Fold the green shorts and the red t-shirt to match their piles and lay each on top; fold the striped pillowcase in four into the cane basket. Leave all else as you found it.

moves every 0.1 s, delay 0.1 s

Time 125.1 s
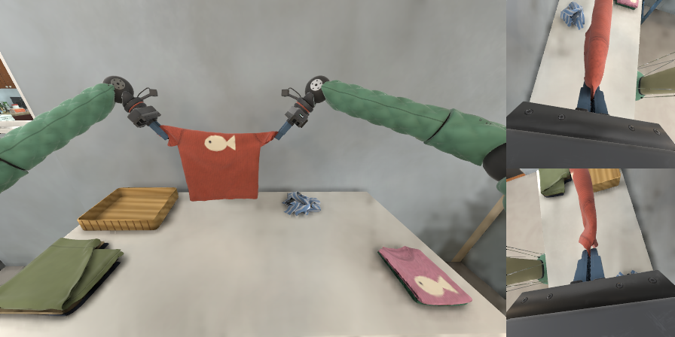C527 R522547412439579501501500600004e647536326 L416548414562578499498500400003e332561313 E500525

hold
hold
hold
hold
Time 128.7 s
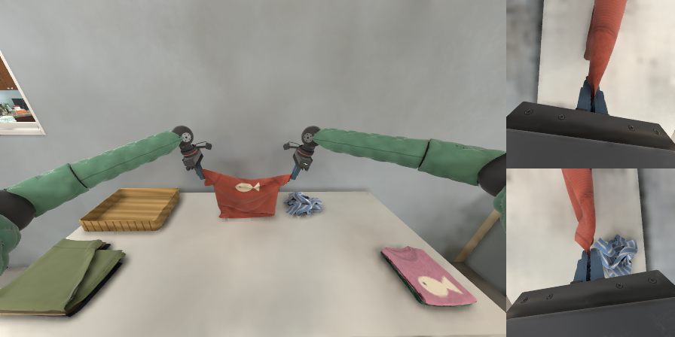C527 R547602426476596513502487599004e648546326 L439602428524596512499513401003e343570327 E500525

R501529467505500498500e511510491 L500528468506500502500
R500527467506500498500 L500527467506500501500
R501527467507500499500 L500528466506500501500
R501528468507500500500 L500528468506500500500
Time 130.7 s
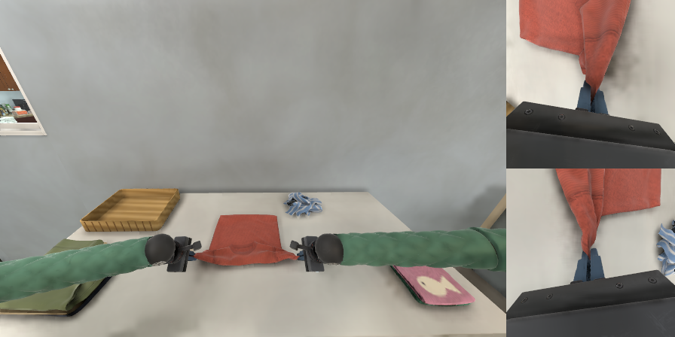C526 R546660366480584551501448586004e671576300 L438660367522584550498552415003e315592285 E500525

R501506490 L500506490501500500500
R500502495 L500502495
hold
hold
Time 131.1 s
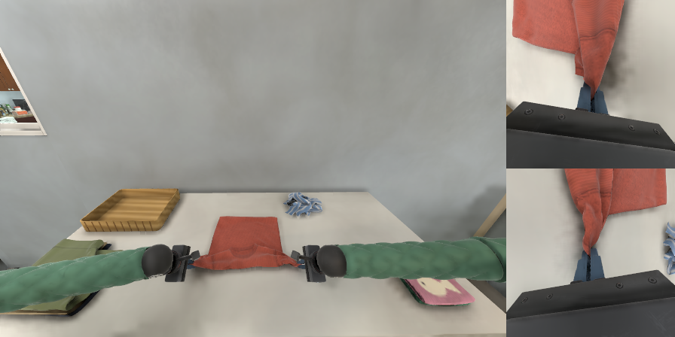C526 R546664362480583552501447585004e672579299 L438663363522583552498553415003e314594282 E500525

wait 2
L500498499
R499499500 L499498499
L499499499
hold
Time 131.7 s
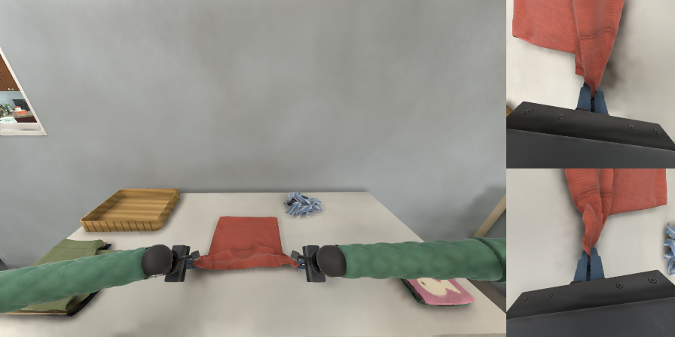C526 R546664362480583552501447585004e671579299 L438663363522583551498553415003e314593282 E500525

R500499499
hold
L500498499
E500501
E500516
E500543
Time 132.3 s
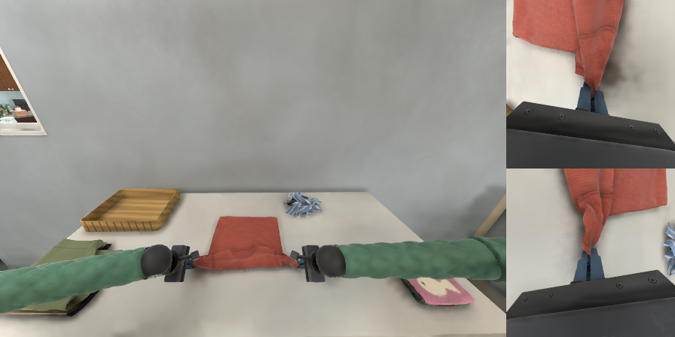C527 R545664362480583552501447585004e671579299 L438663363522583551498553415003e314593282 E500525

E500571
E500585
E500576
hold
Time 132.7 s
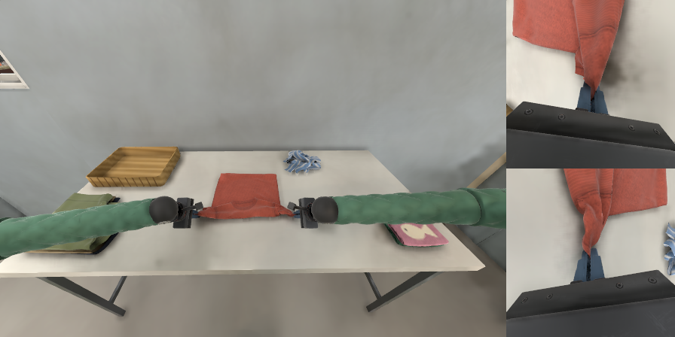C542 R545658363480583552501447585004e671573301 L438657365522583551498553415003e314587283 E500541

hold
hold
hold
hold
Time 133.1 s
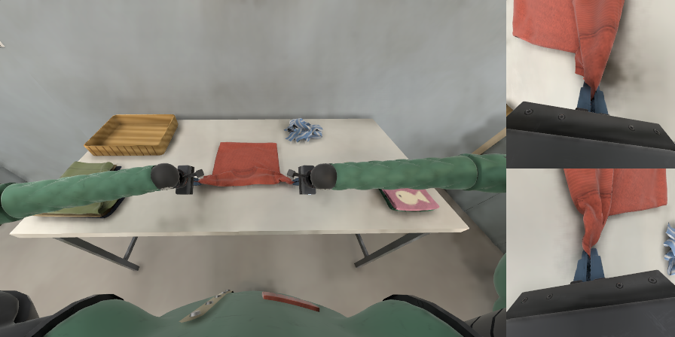C549 R545655364480583552501447585004e671571302 L438655366522583551498553415003e314584284 E500548

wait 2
R500499499499500500510 L500499500499500500510
R500499499497500500515 L500499500498500500515
R501498500496500501500 L500498499496500500500
R502497500495500501528 L499497499494500500526
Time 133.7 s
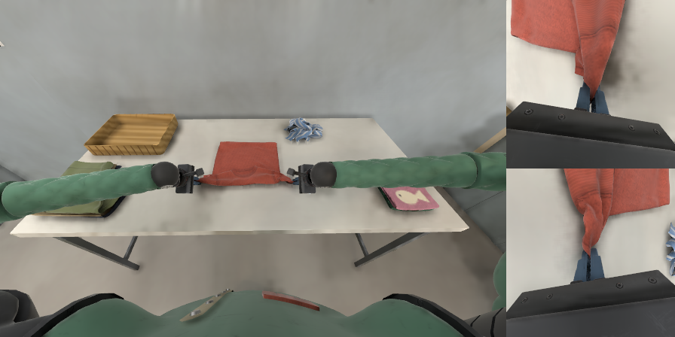C549 R545655364480584550501449586014e671570302 L438655366522584550498551414015e314584285 E500548

R504496499494500499500 L497496499493500501500
R506496497492500498509e497487507 L495495498492499502508
R512489498489501497500 L489488498490498503500
R517483497487502496508 L484483497488498504508
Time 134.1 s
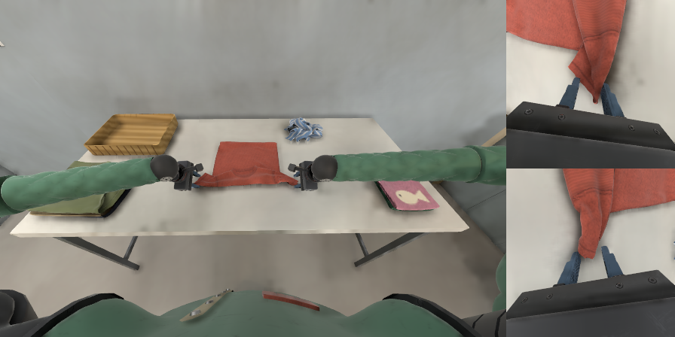C549 R547653364481589542501458591040e671566303 L436653366520589541498542409039e315582286 E500548

R514478498486502494500 L486478498486498506500e503484515
R505476500486502493507 L494476500486498507507e509489525
R493472509486502492500 L504472510486499508500
R483472517487501492506 L512472517487499508507
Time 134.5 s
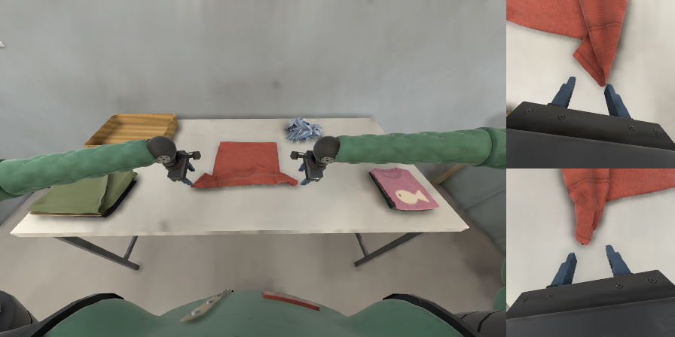C549 R551645364489597524502476597055e670558305 L431644366511597523498524403054e315577291 E500548

R476473522488501492500 L519473522488499508500
R474478523489501492504 L521478522489498508504
R472482522492501493500e458484544 L523482521492499507500
R471486521495501494504 L524486519495500506503
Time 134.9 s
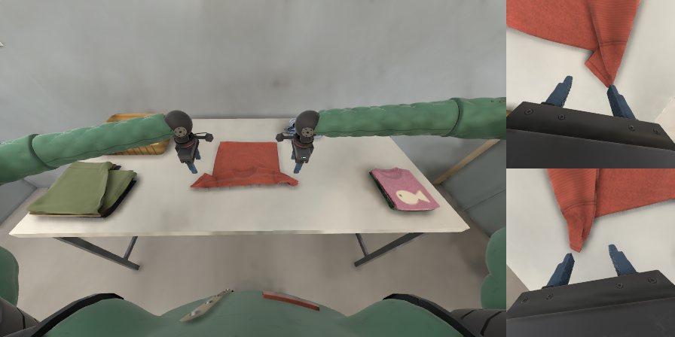C549 R542635373500600507501493600065e657550321 L439635374500600507498507400065e326576309 E500548

R473489518496500495500 L523489516496500505500
R476493516497500496500 L521493513497500505500
R481495513498500497500 L517495511498500504500
R486498509499500498500 L513497508
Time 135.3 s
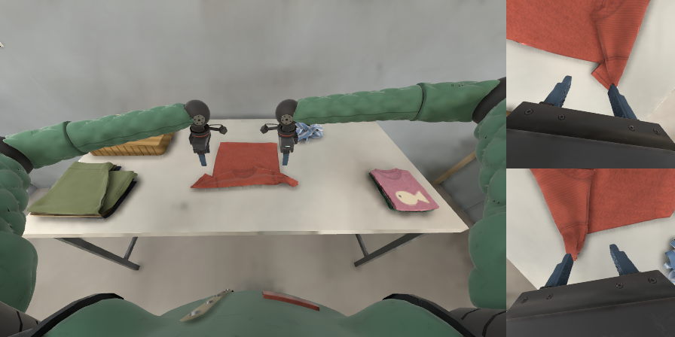C549 R531633381507600501502499600069e643547335 L448632381492600501498501400068e338576323 E500548

R493499504 L507498504
R498498500 L503498500500499500500
hold
L501499498500500500500
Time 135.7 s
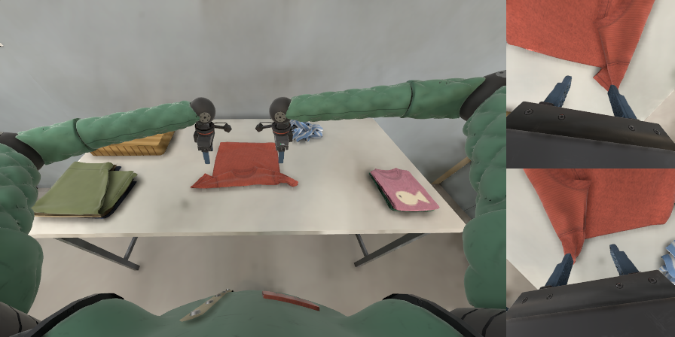C549 R528632383509600500501500600069e638547338 L451632382491600500499500400068e342576327 E500548

hold
hold
L501499500
L501499500
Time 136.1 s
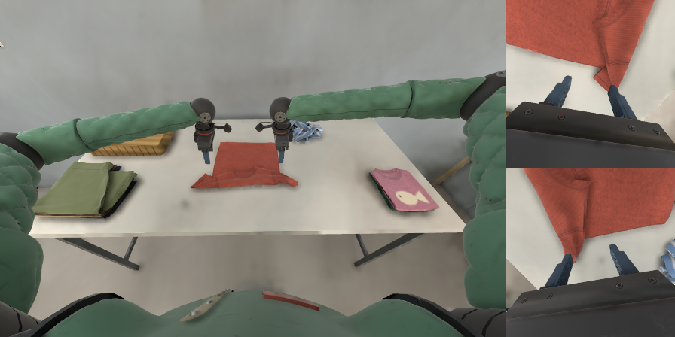C549 R528632383509600500501500600069e638547338 L451632382491600500498500400068e342576327 E500548

hold
L500499499
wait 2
R497503498500502500500 L504502496500497500500
R494507497500505501494 L507507493500493499494
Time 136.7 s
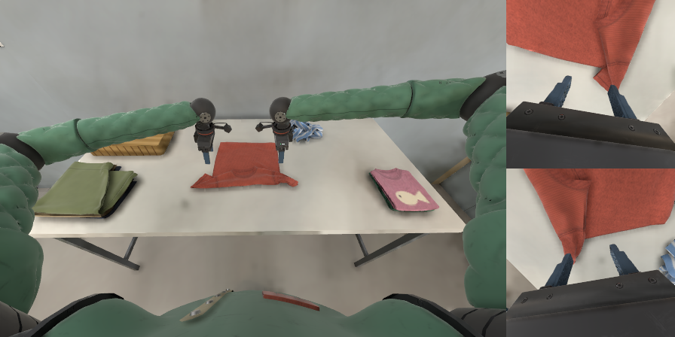C549 R528632383508600500502500600069e638547339 L451633383491600500499500400068e342576327 E500548

R491512495500507502500 L511512490501489498500
R490515494500509502488 L512514489501486498494
R489517494501510503500e492513506 L513517488501484498500
R488518495501511503495 L513518489501483498494
